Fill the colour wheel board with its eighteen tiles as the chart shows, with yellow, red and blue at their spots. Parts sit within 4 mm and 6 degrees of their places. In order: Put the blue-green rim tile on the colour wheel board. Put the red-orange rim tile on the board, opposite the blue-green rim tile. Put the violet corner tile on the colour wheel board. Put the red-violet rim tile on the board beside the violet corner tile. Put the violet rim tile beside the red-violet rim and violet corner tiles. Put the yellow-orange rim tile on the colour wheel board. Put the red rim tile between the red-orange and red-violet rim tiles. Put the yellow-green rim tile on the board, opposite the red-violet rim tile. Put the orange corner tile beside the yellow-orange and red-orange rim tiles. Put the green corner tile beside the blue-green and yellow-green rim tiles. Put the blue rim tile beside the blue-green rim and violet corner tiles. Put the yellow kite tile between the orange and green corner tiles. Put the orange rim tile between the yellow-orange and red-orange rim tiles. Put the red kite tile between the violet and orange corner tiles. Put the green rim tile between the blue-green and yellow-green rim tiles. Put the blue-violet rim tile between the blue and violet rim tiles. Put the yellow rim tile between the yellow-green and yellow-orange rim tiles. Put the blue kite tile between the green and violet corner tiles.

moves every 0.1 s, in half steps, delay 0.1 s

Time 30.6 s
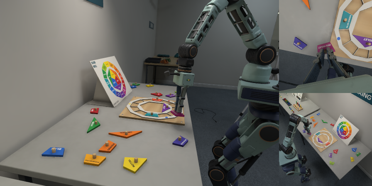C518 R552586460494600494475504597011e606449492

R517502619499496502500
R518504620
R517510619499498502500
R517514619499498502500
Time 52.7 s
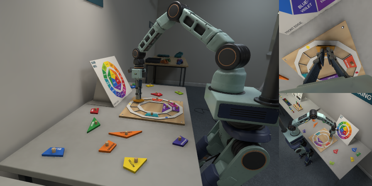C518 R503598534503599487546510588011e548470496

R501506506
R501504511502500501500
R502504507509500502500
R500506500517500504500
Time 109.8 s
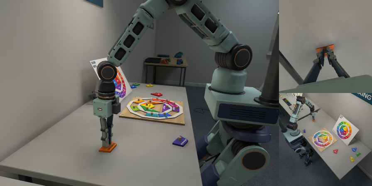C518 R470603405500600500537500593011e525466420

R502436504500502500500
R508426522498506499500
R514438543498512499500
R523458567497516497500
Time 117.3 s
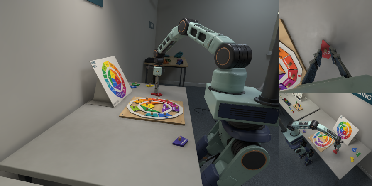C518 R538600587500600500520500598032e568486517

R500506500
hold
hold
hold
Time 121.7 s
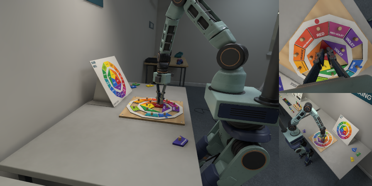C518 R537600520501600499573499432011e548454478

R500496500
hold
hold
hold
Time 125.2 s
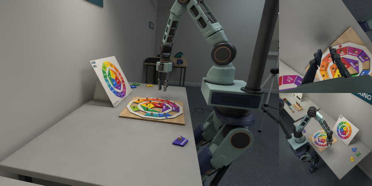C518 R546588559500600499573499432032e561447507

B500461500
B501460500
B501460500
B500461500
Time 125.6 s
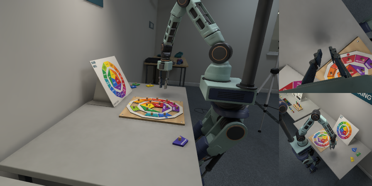C518 R549587574500600499573499432032e564447524

B500461500
B500461500
B500462500
B500463500
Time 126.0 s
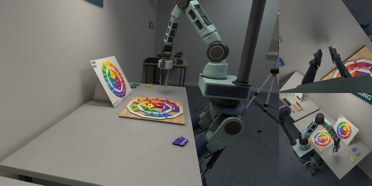C518 R553588593500600499573499432032e568447541

B500463500
B500464500
B500466500
B500468500
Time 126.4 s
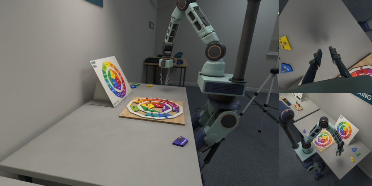C518 R557588608500600499573499432032e571447556

B500469500
B500471500
B500474500
B500477500
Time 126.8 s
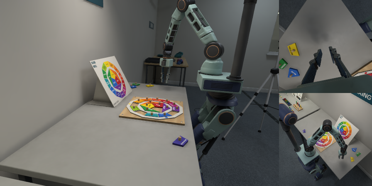C518 R560588621500600499573499432032e574447570

B500478500
B500480500
B500483500
B500486500
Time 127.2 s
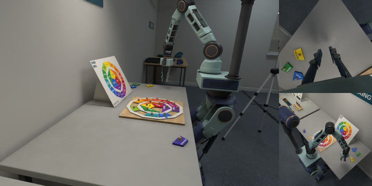C518 R562588630500600499573499432032e576447579

B500490500
B500493500
B500495500
hold
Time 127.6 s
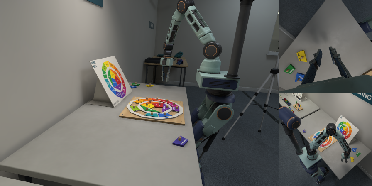C518 R562587634500600499573499432032e577447584

hold
hold
hold
hold
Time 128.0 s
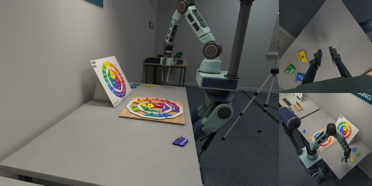C518 R562587634500600499573499432032e578447584

R487502507500496500500
R470504515500490500500
R450506524500484500500
R431506531500482500500
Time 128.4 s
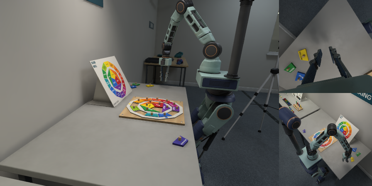C518 R558588636501600499577499436032e576448585

R412508539500480500500
R400512548502480501500
R396512549502480501500
R393512550502480501500
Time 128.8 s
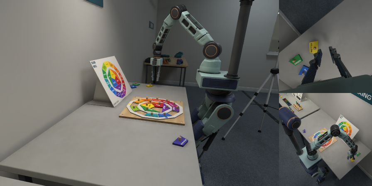C518 R539590645501600499585499448032e567457589

R393512550502482501500
R399514549502482501500
R405512547502482504500
R412512542502482504500
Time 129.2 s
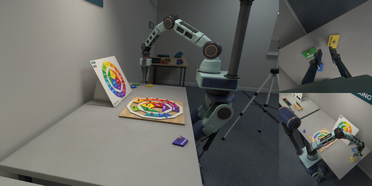C518 R516593656501600499592498461032e558473595

R427510536500482503500
R445510527502486501500
R464506519503492503500
R478504511500496503500
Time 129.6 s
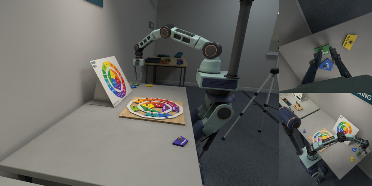C518 R501595663501600500596499472032e553488601

R491500505500498503500
hold
hold
hold
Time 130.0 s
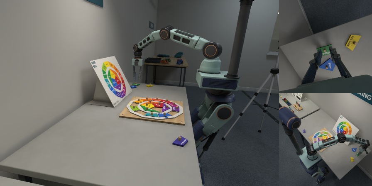C518 R500595664500600500596500473032e553492602

R495508496500498500500
R492514491500496500500
R490522490
R492526494500498500500
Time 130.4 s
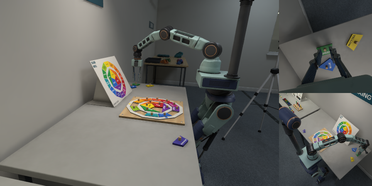C518 R498597662500600500597500475032e552492602

R497528497
R498526499500500500468
R500514500
R500504500
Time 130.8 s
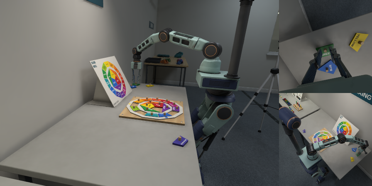C518 R498603662500600500597500475032e551496602

hold
hold
hold
R500494500
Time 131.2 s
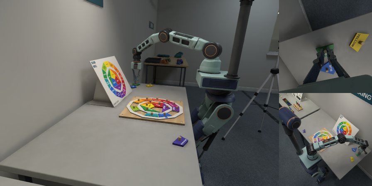C518 R498603662500600500597500475012e551496602

R500464500
R501434496500496500500
R500424477500484500500
R501436454498470499500
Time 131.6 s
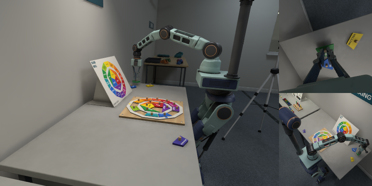C518 R498596661500600500597500476011e552491601

R502454427498458496500
R504474406498452496500
R504488387497450497500
R506496379497450497500
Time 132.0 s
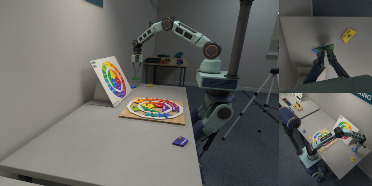C518 R498585644500600500600500510011e554476592

R505500373498448496500
R504500374498448496500
R505500373497450495500
R505500376498450496500
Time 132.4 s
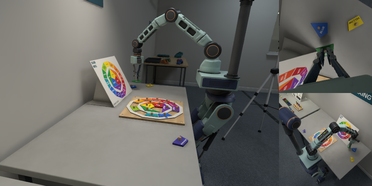C518 R499585616503600499588498547011e556463579

R504500374498450496500
R504500372498448496500
R505500370498448496500
R505500373498450496500
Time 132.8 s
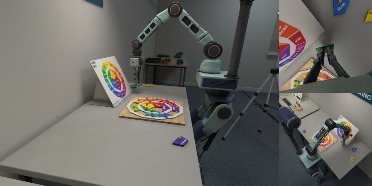C518 R500585589506600500564496577011e558457567

R505500373500450497500
R505500373500450497500
R505500373500448497500
R505500373500448497500
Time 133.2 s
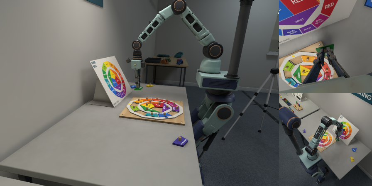C518 R501585565507600502535495594011e559453556

R505500370500448497500
R505500373500450497500
R505500373500450497500
R505502373501450498500
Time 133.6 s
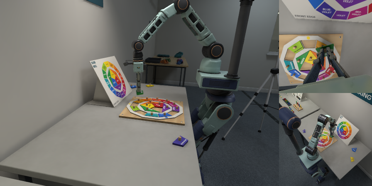C518 R503585537507600506496495600011e559454544

R505508370501448498500
R507518374501450498500
R505520383500450500500
R506520394500450500500
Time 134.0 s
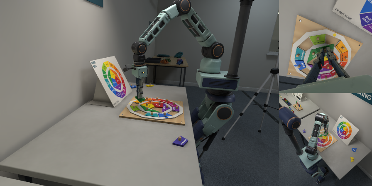C518 R504588506506599510454494589011e558458532

R504516413502456501500
R504514431502464501500
R504510454500476500500
R500508474500488500500
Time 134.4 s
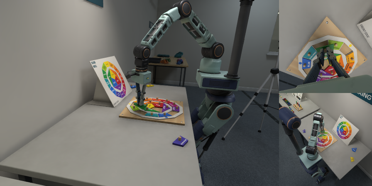C518 R505591488502599513429493570011e556464522

R499504489
R500500497500498500500
hold
hold
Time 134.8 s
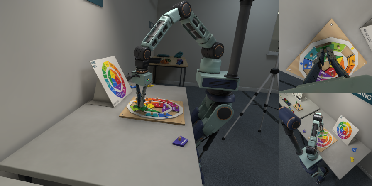C518 R505592486502599513427493568011e556466520

R502514501
R504528501
R504530501
R501524498
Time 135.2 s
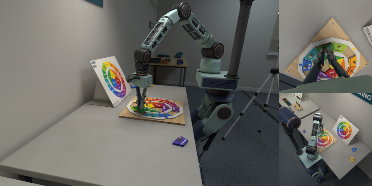C518 R505595486502599513427493568011e555467519

R501516498
R501512498
R502506494
R500504490497500500500
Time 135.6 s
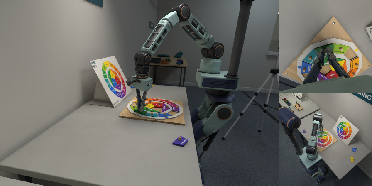C518 R506598486502599513427492568011e554469518

R501508493489500501500
R502508501483500502500
R502508504483500502500
R501508506489500501521
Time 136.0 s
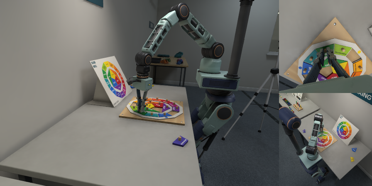C518 R506600485500600504427497568011e554468521

R499502504494500501500
R500498503
R500496500500500500500
hold
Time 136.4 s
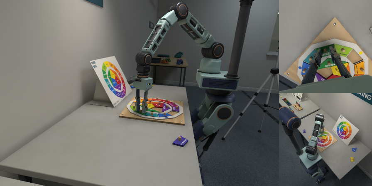C518 R506600486500600500427500568033e553466525

hold
hold
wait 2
R500482500
R502464494500502500500
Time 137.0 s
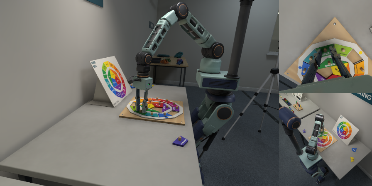C518 R506599486500600500427500568032e553466525

R511460480500518500500
R523468462500536500500
R536478439500548500500
R547486420500556500500
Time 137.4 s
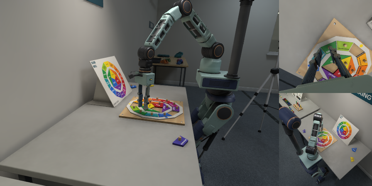C518 R509592480500600500441500581032e557462523

R557494404500560500500
R561498395500562500500
R565500391500562500500
R566504394498560499500
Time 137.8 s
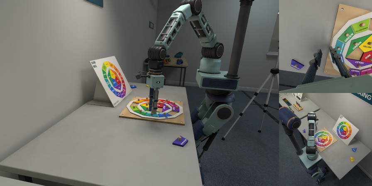C518 R522590459500600500482500598032e566461509

R563508394498560499500
R563512394500560500500
R561516400499560502500
R555516410499560502500
